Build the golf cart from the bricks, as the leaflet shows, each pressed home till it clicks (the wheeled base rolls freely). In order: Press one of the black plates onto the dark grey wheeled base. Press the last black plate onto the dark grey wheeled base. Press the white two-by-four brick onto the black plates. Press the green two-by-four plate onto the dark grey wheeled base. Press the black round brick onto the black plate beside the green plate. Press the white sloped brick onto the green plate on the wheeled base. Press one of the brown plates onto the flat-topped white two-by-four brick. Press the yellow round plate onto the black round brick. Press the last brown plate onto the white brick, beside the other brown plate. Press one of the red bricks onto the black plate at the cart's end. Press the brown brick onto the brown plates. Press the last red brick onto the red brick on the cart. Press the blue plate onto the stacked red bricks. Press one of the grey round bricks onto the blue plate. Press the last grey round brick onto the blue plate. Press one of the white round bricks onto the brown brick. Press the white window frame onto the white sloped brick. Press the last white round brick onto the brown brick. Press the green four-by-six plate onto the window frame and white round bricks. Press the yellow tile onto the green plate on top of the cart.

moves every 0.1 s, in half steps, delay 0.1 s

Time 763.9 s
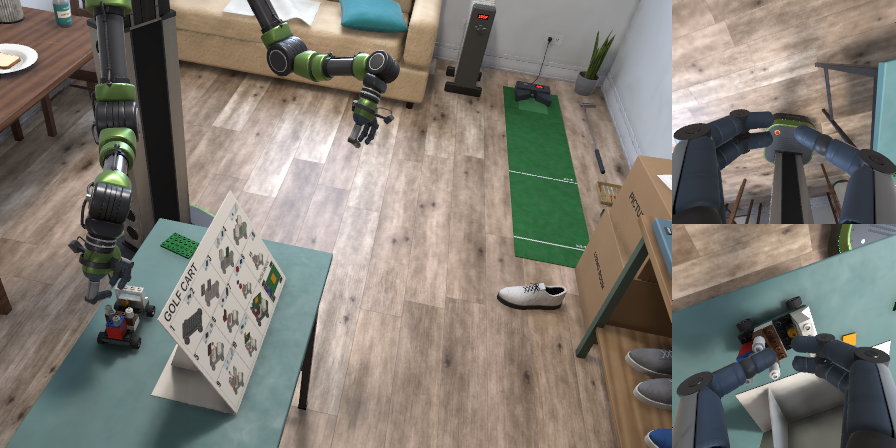C540 R398758481504599513537486592014t500484629i512516631m488515630e381704571 L540737618500600500447500415020t500519629i512482631m488482631e481701682

R538490660493460502500
R542494659493458502500
R545496658494458500500
R546496656494456500500
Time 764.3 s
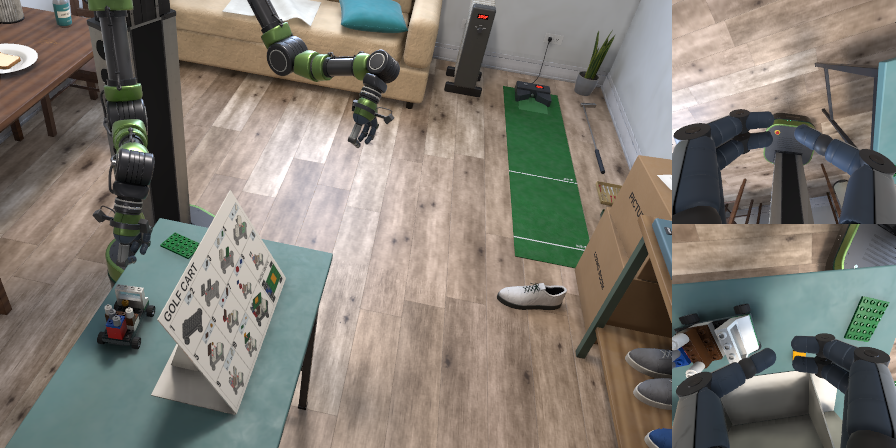C540 R405756507500600508515492599015t500483629i512516631m488515630e379717596 L540737618500600500447500415020t500519629i512482631m488482631e481701682

R547498657494458498500
R547502657494458498500
R547524648494460498500
R544554632494464498500
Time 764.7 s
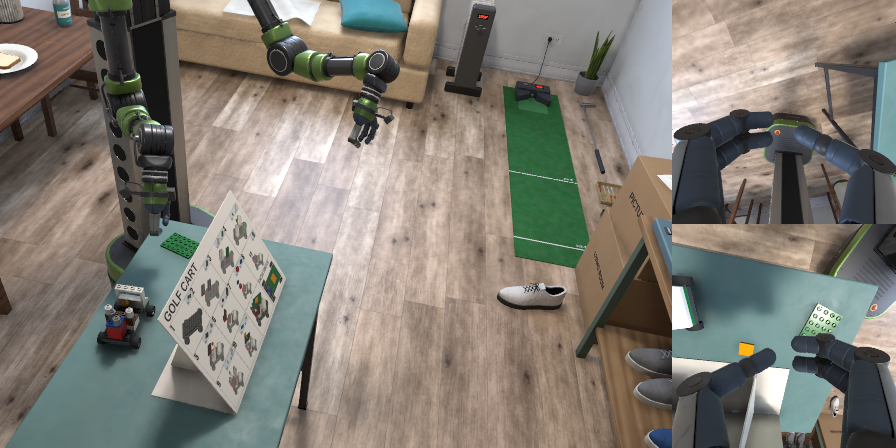C540 R413756533499600504490496599015t500483629i512516631m488515630e372722619 L540737618500600500447500415020t500519629i512482631m488482631e481701681

R536588597495468496500
R527610559497474497500
R515608527497482497500
R507590511499490497500
